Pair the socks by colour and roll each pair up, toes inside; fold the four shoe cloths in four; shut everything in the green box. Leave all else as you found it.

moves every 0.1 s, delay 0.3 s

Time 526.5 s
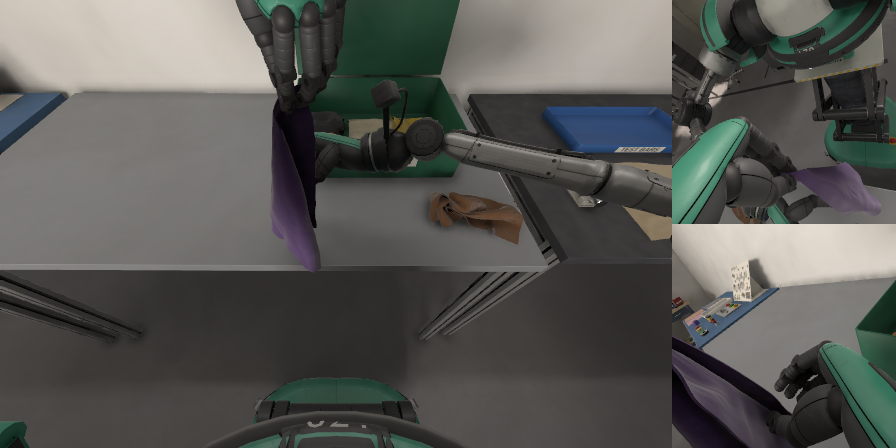C554 R483572325424547455449500586022t515528624i521565625m504565625r487566622l473568609e604545281 L490531315497600504440495579000t514458625i521448626m504450626r487453622l472451610e420519292 E500546

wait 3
R499500499t500503500m500499500r500496500l500496500
R498501499t500507498i500497499m500498499r500494500l500494500
R498502499t500504500i500496500m500496500r500497500l500497500
R498502500t500504499i500498500m500499500r500497500l500497500
R498502500t500498501i500500501m500499501r500499500l500499500
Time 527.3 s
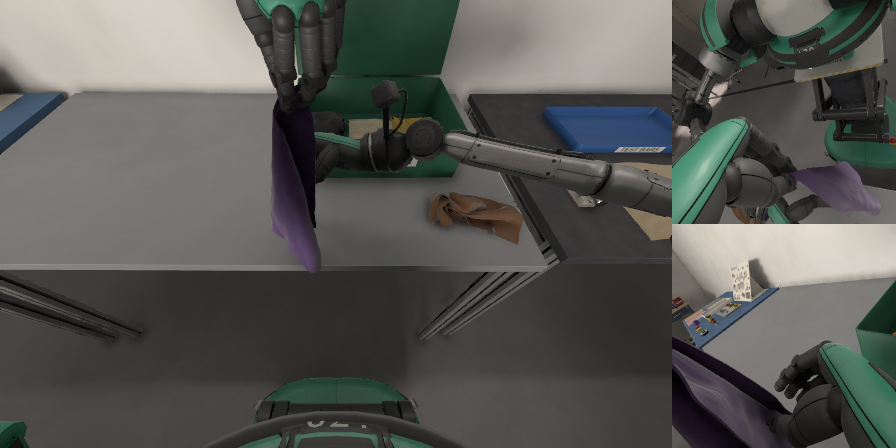C554 R483572325424547455449500586021t515530624i521565625m504565625r487564622l473566609e604545281 L490531315497600504440495579000t514458625i521448626m504450626r487453622l472451610e420519292 E500546

R498502500t500499500i500499500m500499500r500498500l500498500
Rt500503499i500498499r500497500l500497500
Rt500501501i500497500m500497500r500500499l499500500
Rt500502500i500499500m500499500r500498500l500498500
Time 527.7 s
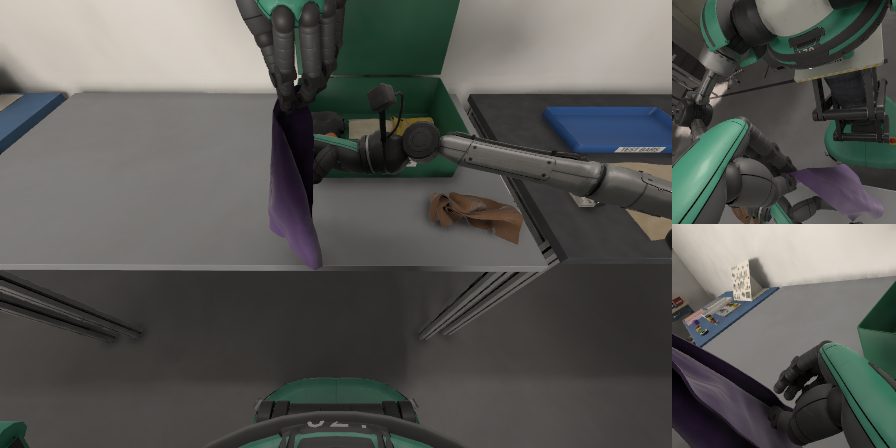C554 R482573325424547455449500586015t515533624i521563625m504563626r487560622l473562609e604545281 L490531315497600504440495579000t514458625i521448626m504450626r487453622l472451610e420519292 E500546

Rt501506498i500496499m500498499r500498500l500498500
Rt501513496i500492498m500496499r500496500l500496500
Rt500498501i500500501m500499500r500502500l500502500
hold
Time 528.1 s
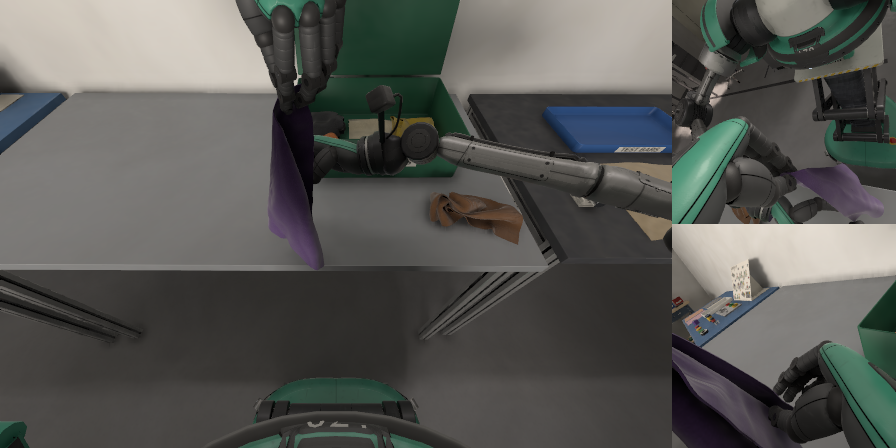C554 R482573325424547455449500586011t515535624i521560625m504560625r487558622l472560609e603545282 L490531315497600504440495579000t514458625i521448626m504450626r487453622l472451610e420519292 E500546

Rl500504500
Ri500501500
hold
hold
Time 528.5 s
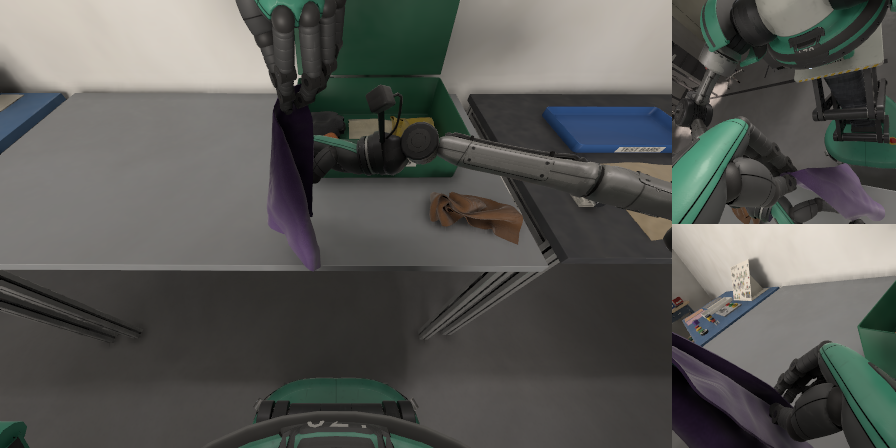C554 R482573325424547455449500586008t515536624i521559626m504559625r487559622l473561609e603545282 L490531315497600504440495579000t514458625i521448626m504450626r487453622l472451610e420519292 E500546

hold
hold
hold
hold
